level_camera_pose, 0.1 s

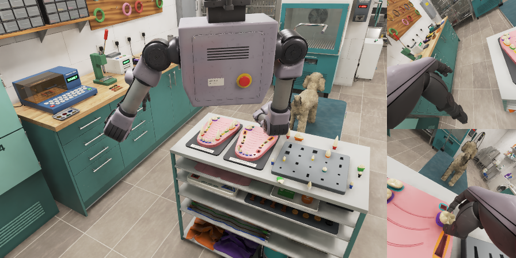R 436 867 1358, 0 100 -1, 67 1 74, 17, tips 15 23 124, 22 65 125, 5 44 63, -12 43 56, -28 40 51. L -295 625 1314, 0 100 0, 1 0 -100, 96, tips 15 12 123, 26 -105 124, 5 -106 125, -16 -106 122, -40 -102 103. Base. Camera 922, -3 52 85, 100 5 0
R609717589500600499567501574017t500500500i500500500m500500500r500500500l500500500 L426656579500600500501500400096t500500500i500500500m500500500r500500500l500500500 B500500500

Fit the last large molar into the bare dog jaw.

R609718589500600499567501574001t502517496i499483494
